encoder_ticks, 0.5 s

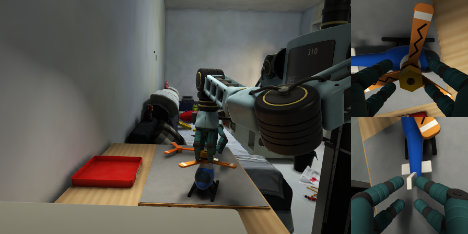R joints -12 51 -7 129 79 -79 61, 325 -160 853, -1 61 -79, 88 -36 -30, 13, tips 19 -15 131, 19 15 131, -19 14 131, -19 -15 131. L joints 62 14 -74 102 -115 103 151, 388 -13 890, 0 1 -100, 35 94 0, 47, tips 19 33 130, 19 -30 130, -19 -28 131, -19 30 130. Torso joints 686. Base. Camera 516 612 1114, -5 -98 -18, -100 5 3
1917,2626,1968,3519,2951,1152,2741,13,19,-15,131,19,15,131,-19,14,131,-19,-15,131,2756,2212,1206,3212,739,3223,3764,47,19,33,130,19,-30,130,-19,-28,131,-19,30,130,686,0,0,2048

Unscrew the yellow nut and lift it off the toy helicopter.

1917,2626,1968,3519,2951,1152,2741,13,19,-15,131,19,14,131,-19,14,131,-19,-15,131,2826,2234,1146,3219,804,3168,3118,43,18,30,131,19,-30,131,-19,-29,131,-19,30,131,686,0,0,2048
